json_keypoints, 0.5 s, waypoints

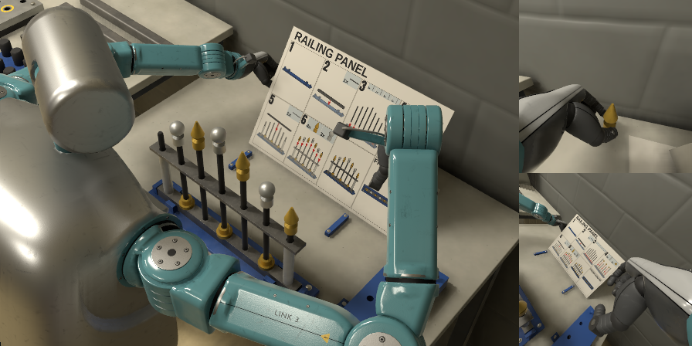R 453 -333 351, -6 16 -98, 96 30 -1, 27, tips 16 18 106, 16 76 108, 6 44 74. L 780 166 60, 36 -60 -71, -86 -51 0, 8, tips 15 -31 124, 15 -63 125, 7 -44 64. Base. Camera -215 -690 1117, 50 47 -73, 68 -73 0
{"right": {"points": [461.1, -352.4, 469.6, 430.8, -339.9, 351.8, 476.0, -325.9, 351.1], "thumb": [16.3, 17.6, 106.3], "index": [16.1, 76.1, 108.0], "middle": [6.3, 43.7, 74.0]}, "left": {"points": [736.7, 238.7, 144.8, 768.5, 159.1, 59.7, 792.3, 173.3, 59.8], "thumb": [14.8, -30.9, 123.9], "index": [15.5, -63.3, 124.8], "middle": [6.7, -44.0, 63.9]}, "base": [0.0, 0.0, 0.000]}

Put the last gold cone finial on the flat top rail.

{"right": {"points": [460.7, -352.2, 469.6, 430.4, -339.8, 351.7, 475.7, -325.8, 351.1], "thumb": [16.2, 17.5, 106.3], "index": [16.0, 76.0, 108.0], "middle": [6.3, 43.7, 74.2]}, "left": {"points": [664.6, 240.8, 210.7, 668.1, 155.7, 125.6, 687.9, 158.8, 125.7], "thumb": [16.3, -42.8, 120.4], "index": [17.3, -51.4, 121.0], "middle": [6.7, -45.0, 62.2]}, "base": [-0.2, 0.0, 0.000]}
